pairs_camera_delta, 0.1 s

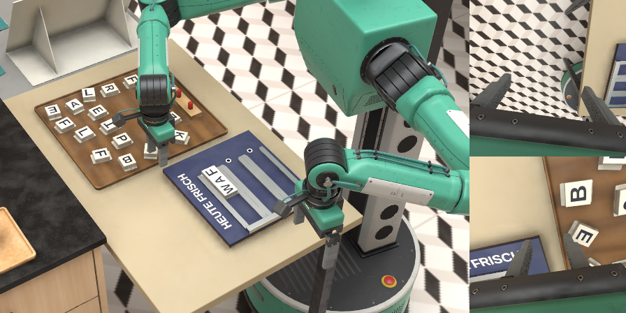R -193 -5 1957, -3 72 69, -54 -60 60, 49. L 153 162 1525, -3 72 69, -40 -64 65, 110. Base. Camera 1421, 4 -72 -69

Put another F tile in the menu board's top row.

R: position x=-34 y=-7 z=+5 rotation rx=-0.9 ry=+16.9 rz=+16.3 | L: position x=+0 y=+0 z=+0 | base forward=+0 left=+0 turn_left=+0.0
